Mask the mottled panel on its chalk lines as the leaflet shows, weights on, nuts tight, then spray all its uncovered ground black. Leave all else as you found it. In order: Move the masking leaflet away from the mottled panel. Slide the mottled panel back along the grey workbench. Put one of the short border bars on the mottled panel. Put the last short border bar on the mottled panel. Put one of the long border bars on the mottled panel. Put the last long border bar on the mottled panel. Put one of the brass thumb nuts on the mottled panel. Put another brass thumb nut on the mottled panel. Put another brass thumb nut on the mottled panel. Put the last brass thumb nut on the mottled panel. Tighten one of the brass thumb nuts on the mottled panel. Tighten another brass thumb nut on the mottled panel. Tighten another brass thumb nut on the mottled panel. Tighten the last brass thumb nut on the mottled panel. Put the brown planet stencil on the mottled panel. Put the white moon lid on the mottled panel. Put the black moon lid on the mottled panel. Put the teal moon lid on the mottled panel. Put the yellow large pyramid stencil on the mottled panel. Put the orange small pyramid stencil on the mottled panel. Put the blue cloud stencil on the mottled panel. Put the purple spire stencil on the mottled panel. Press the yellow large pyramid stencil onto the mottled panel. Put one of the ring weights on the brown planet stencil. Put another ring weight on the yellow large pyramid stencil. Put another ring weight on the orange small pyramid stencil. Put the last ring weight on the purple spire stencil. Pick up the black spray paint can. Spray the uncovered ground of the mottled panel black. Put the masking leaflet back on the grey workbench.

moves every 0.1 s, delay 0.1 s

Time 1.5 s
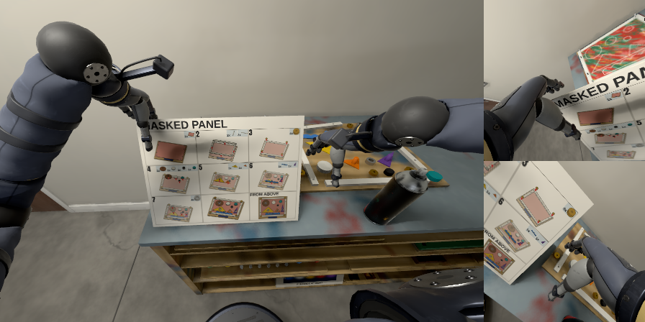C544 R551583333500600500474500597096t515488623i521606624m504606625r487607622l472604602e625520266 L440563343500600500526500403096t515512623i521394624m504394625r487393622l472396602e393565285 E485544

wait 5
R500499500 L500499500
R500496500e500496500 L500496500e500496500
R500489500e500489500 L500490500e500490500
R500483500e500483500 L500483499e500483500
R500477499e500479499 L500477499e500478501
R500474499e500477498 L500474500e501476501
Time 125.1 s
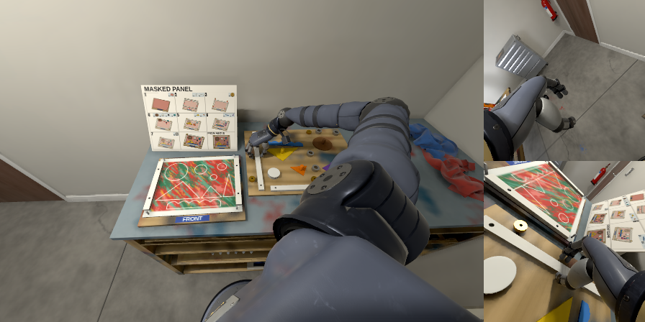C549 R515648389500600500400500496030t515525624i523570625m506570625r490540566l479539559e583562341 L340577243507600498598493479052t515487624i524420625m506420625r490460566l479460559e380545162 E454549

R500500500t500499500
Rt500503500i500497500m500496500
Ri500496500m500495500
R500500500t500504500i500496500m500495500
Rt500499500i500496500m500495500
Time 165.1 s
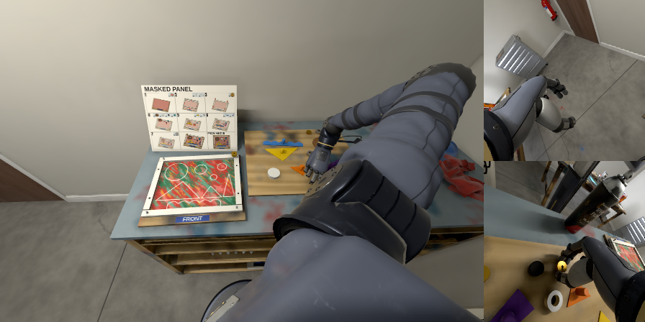C549 R573648357500600500454500411021t515527625i524563626m506564626r490540566l479539560e592540333 L340577243507600498598493479052t515487624i524420625m506420625r490460566l479460559e380545162 E454549

Rt501513497i499498499m500497498r500500497l501500497
Ri500496499
Rt500509498m500495498r500500497l501500497
R500500499m500494498r500500497
Rr500500497l500500498
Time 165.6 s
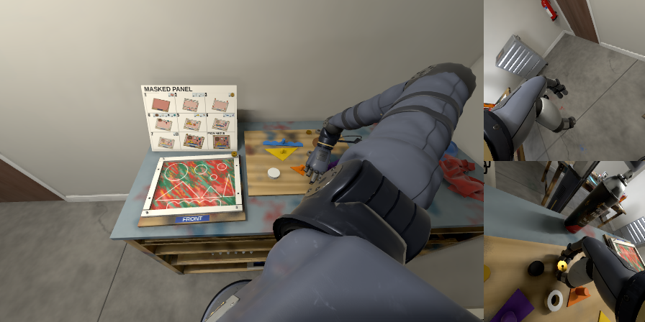C549 R573648357500600500454500411019t516530624i524564625m506564626r490540563l479540557e591541333 L340577243507600498598493479052t515487624i524420625m506420625r490460566l479460559e380545162 E454549

Rr500500497l500500498
hold
Rr500501497l500501498
hold
Rl500501498
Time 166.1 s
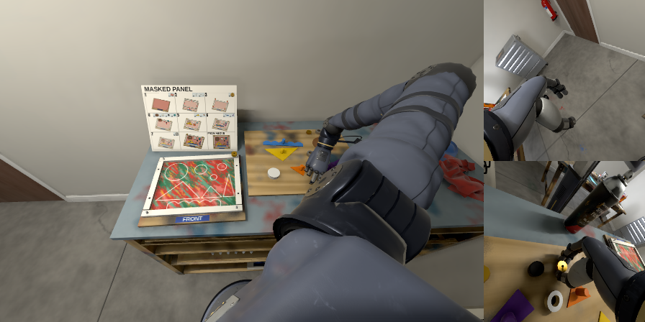C549 R573649357500600500454500411019t515529624i524563625m506564625r490540559l479540554e592540333 L340577243507600498598493479052t515487624i524420625m506420625r490460566l479460559e380545162 E454549

hold
R500496500r499501499l500501498
R500485500
R498472502500501500500
R492459505500504500500r500501499
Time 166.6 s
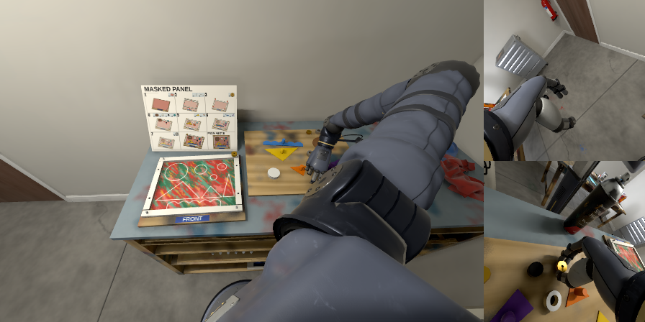C549 R573646357500600500454500411019t515529624i524563625m506564625r490541557l478542551e592538332 L340577243507600498598493479052t515487624i524420625m506420625r490460566l479460559e380545162 E454549

R482457511500508500500
R466467522500515500500
R452481531500521500500e496507507
R447492536500523500500
R446498535500524500500
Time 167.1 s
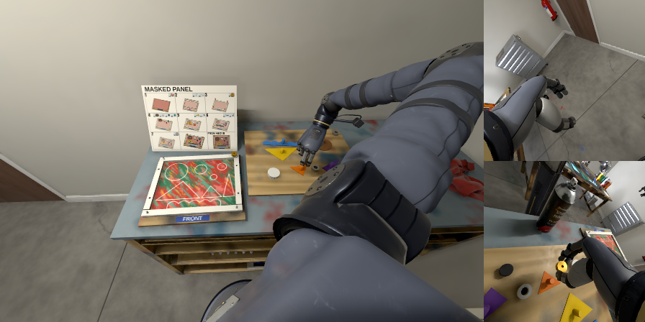C549 R559628367500600500436501423019t515529624i524563625m506564625r490542556l478542551e592532331 L340577243507600498598493479052t515487624i524420625m506420625r490460566l479460559e380545163 E454549

R444500533500525501500
R442499529501525501500
R440499526501525500500
R438500523501526500500
R437501521501526500500
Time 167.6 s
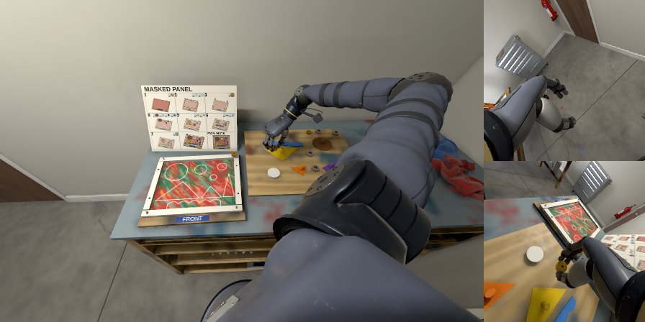C549 R528627383501600500408501460019t515529624i524563625m506564625r490542556l478542551e588548337 L340577243507600498598493479052t515487624i524420625m506420625r490460566l479460559e379545162 E454549

R436500518501526501500
R436500515501526501500
R435500512501526500500
R434500509501527500500
R433500507502527500500
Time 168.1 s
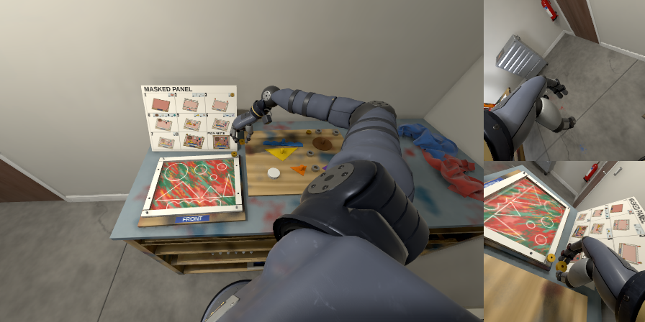C549 R494627392501600499400501508019t515529624i524563625m506564625r490542556l478542551e577567343 L340577243507600498598493479052t515487624i524420625m506420625r490460566l479460559e379545162 E454549

R433500504502526500500
R433500501502526501500
R434500497501526500500
R434500494501525500500
R434500491502525500500
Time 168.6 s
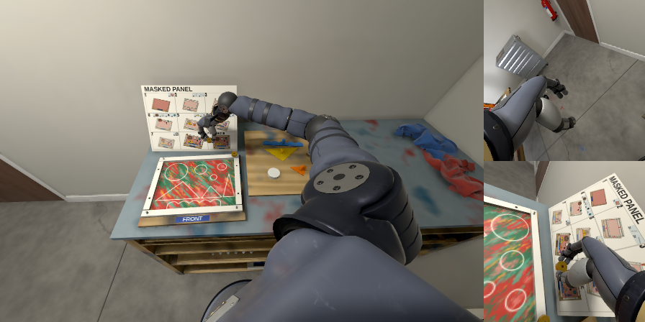C549 R458627394500600498416501555019t515529624i524563625m506564625r490542556l478542551e552581350 L340577243507600498598493479052t515487624i524420625m506420625r490460566l479460559e380545162 E454549

R435500487502525500500
R435502484501524499500
R437506483501523499500e426504486
R441512483502522500500e429500481
R451518486502518500500
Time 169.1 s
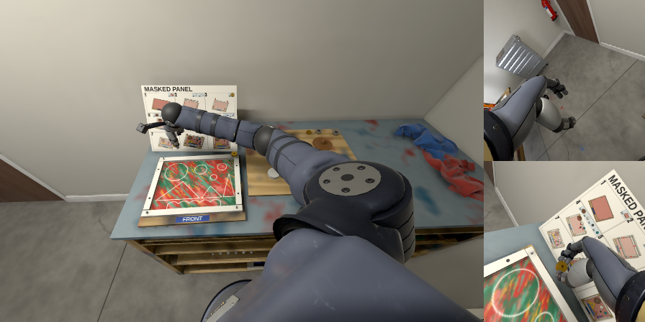C549 R423628387500600498450501586019t515529624i524563625m506564625r490542556l478542551e514588347 L340577243507600498598493479052t515487624i524420625m506420625r490460566l479460559e380545162 E454549

R469522490501511499500
R486520495501505499500
R496511499501502500500
hold
hold
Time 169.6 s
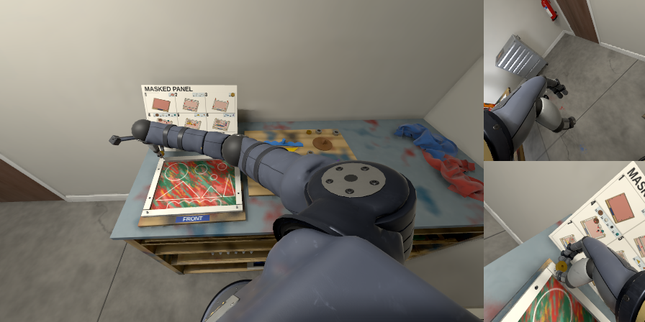C549 R408637383500600499468501595019t515529624i524563625m506564625r490542556l478542551e495588338 L340577243507600498598493479052t515487624i524420625m506420625r490460566l479460559e380545162 E454549

hold
hold
hold
hold
Rt501508498i499495498r500501500
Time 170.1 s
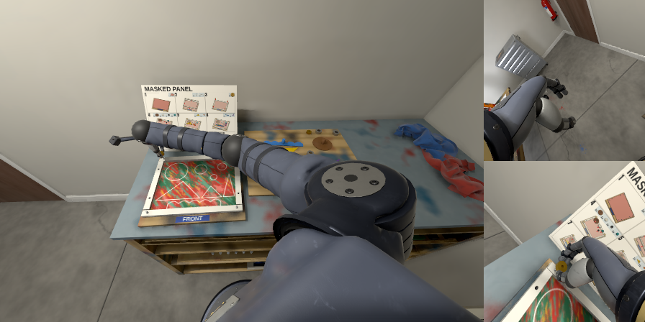C549 R408637383500600500467500595019t515529624i524563625m506564625r490542556l478542551e495588338 L340577243507600498598492479052t515487624i524420625m506420625r490460566l479460559e380545162 E454549

hold
R500500499
R501504499
R502509500501500500500
R502509501
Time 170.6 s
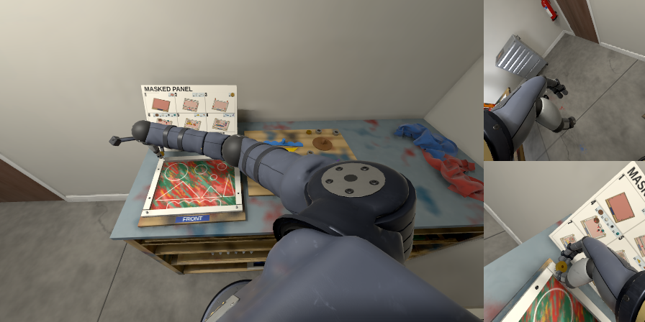C549 R408638382500600500467500595019t516529624i524563625m506564625r490543556l478542551e495589338 L340577243507600498598492479052t515487624i524420625m506420625r490460566l479460559e380545162 E454549

R500507500
R500507499
R500508499
R500505500
hold
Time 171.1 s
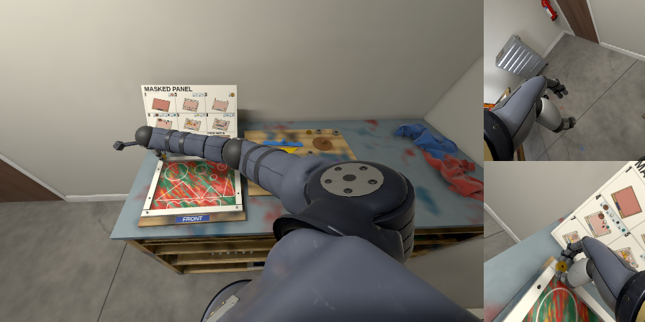C549 R409643383500600501467500595019t516529624i524563625m506564625r490543556l478542551e495590337 L340577243507600498598493479052t515487624i524420625m506420625r490460566l479460559e380545162 E454549

hold
hold
hold
hold
hold
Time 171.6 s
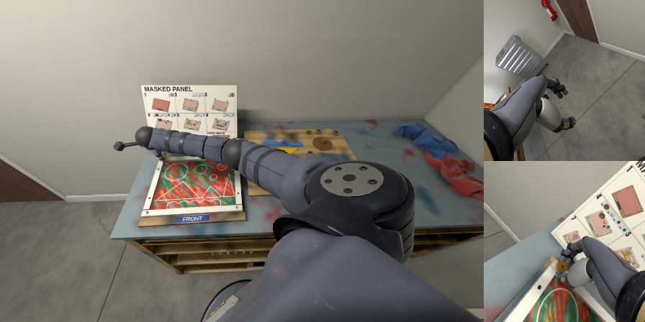C549 R408643383500600501467499595019t516529624i524563625m506564625r490543556l478542551e495590337 L340577243507600498598493479052t515487624i524420625m506420625r490460566l479460559e380545162 E454549

hold
hold
hold
hold
hold
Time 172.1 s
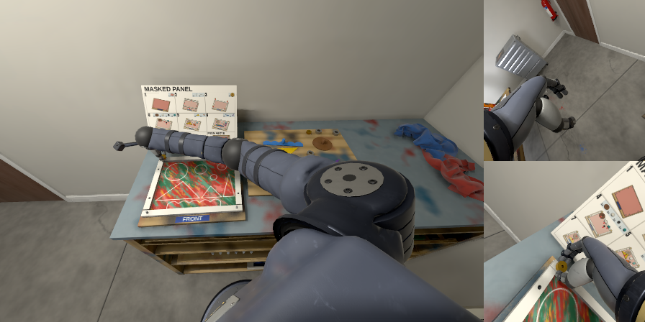C549 R408643383500600501467500595019t516529624i524563625m506564625r490543556l478542551e495590337 L340577243507600498598493479052t515487624i524420625m506420625r490460566l479460559e380545162 E454549

hold
hold
hold
hold
hold
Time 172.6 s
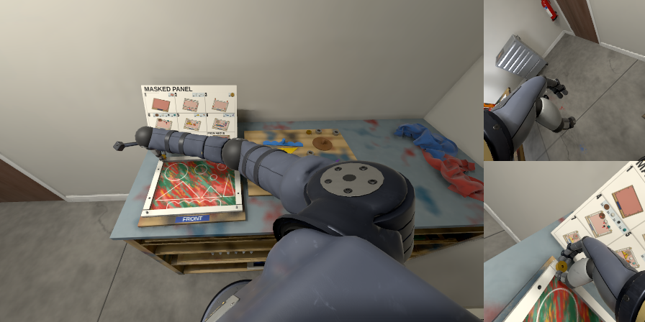C549 R408643383500600501467500595019t516529624i524563625m506564625r490543556l478542551e495590337 L340577243507600498598493479052t515487624i524420625m506420625r490460566l479460559e380545162 E454549

Rt500506498i499497499m500496498
Rt500502500i500499500m500499500
Rt500499500i500501500m500501500
Rt500498500i500502500m500502500
Rt500497500i500503500m500503500
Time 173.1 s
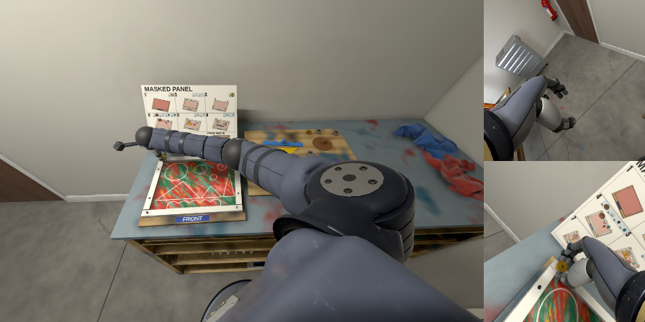C549 R408643383500600501467500595021t516528624i524564625m506564625r490543556l478542551e495590337 L340577243507600498598493479052t515487624i524420625m506420625r490460566l479460559e380545162 E454549

Rt500496500i500504500m500504500
Rt500495500i500507500m500507500r500499502l500499504
Ri500505500m500505500r500498506l500499503
Rr500499504l501498506
Rt499499500l500499503
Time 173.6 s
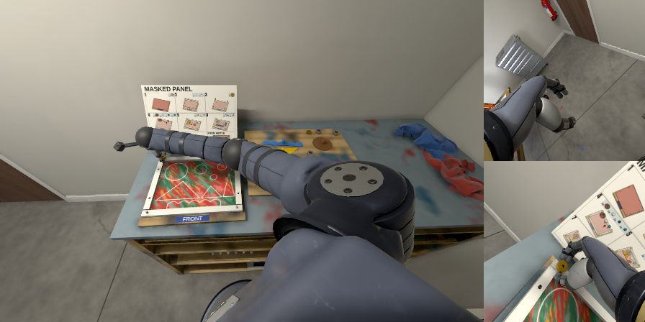C549 R409643382500600501467500595034t516523624i524571625m506572625r490542559l478541553e495590337 L340577243507600498598493479052t515487624i524420625m506420625r490460566l479460559e380545162 E454549

R500498500r500500502l500500503
R501488500l500500502
R504476501t500498500i500502501m500501500r500500502
R516466504500503500500r500500502
R530461508500506500500t500499500r500500502l501500501
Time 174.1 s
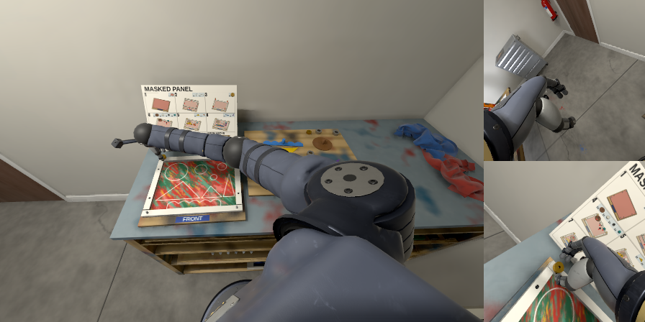C549 R409638383500600501467499595036t515522624i524572625m506572625r490541563l478540558e496589338 L340577243507600498598492479052t515487624i524420625m506420625r490460566l479460559e380545162 E454549

R543464511499508500500r500500502e536492520
R552471513499509500500
R557477514499510499500r500499501l500499501
R559480514499511499500r500499501
R559482513500511500500
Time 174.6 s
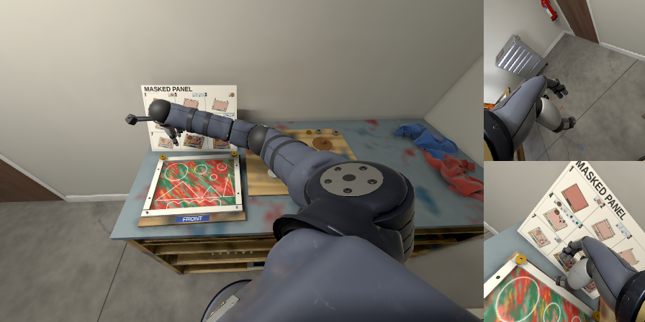C549 R432620388500600500482500598038t515520624i524574626m507573625r490541565l479539559e515586348 L340577243507600498598492479052t515487624i524420625m506420625r490460566l479460559e380545162 E454549

R560484511500511500500e547492508
R561486509499512499500
R562487508499512499500
R563490505499512499500
R563492503499512500500
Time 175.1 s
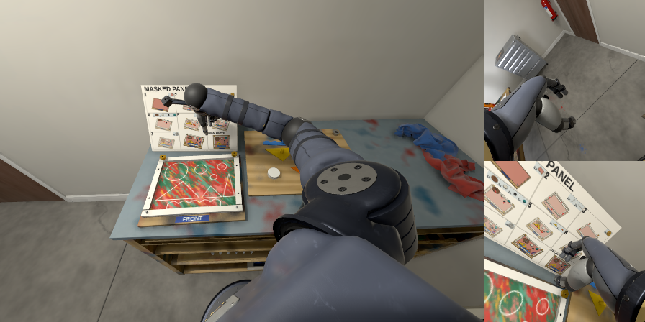C549 R465611394500600501503499600038t515520624i524574626m507573625r490540566l479539560e541583351 L340577243507600498598492479052t515487624i524420625m506420625r490460566l479460559e380545162 E454549

R563494501499512500500
R563495499499512499500
R563496496500512499500e552470487
R563498495500512500500e554459483
R562499494499512500500e550448480
